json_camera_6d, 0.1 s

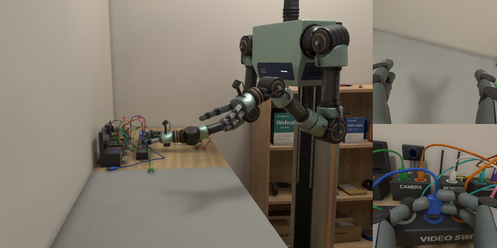R -210 68 1760, -100 5 2, 0 -30 95, 11, tips 0 -16 130, 12 10 130, -12 14 131. L 88 -10 1174, -82 48 -30, -41 -15 90, 126, tips 0 75 145, 12 -74 147, -12 -74 147. Base. Camera 1228, -1 -99 -17
{"right": {"position": [-0.210, 0.068, 1.760], "rotation": [-0.056, -0.953, -0.297, 0.004, -0.298, 0.955], "gripper": 0.011, "thumb": [0.000, -0.016, 0.130], "index": [0.012, 0.010, 0.130], "middle": [-0.012, 0.014, 0.131]}, "left": {"position": [0.088, -0.010, 1.174], "rotation": [-0.386, -0.863, -0.327, -0.415, -0.154, 0.897], "gripper": 0.126, "thumb": [0.000, 0.075, 0.145], "index": [0.012, -0.074, 0.147], "middle": [-0.012, -0.074, 0.147]}, "base": [0.000, 0.000, 0.000]}

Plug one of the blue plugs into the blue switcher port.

{"right": {"position": [-0.211, 0.071, 1.761], "rotation": [-0.060, -0.953, -0.296, 0.001, -0.297, 0.955], "gripper": 0.000, "thumb": [0.000, 0.006, 0.114], "index": [0.012, -0.006, 0.120], "middle": [-0.012, -0.007, 0.119]}, "left": {"position": [0.087, -0.010, 1.174], "rotation": [-0.387, -0.862, -0.327, -0.415, -0.154, 0.897], "gripper": 0.126, "thumb": [0.000, 0.075, 0.145], "index": [0.012, -0.074, 0.147], "middle": [-0.012, -0.074, 0.147]}, "base": [0.000, 0.000, 0.000]}
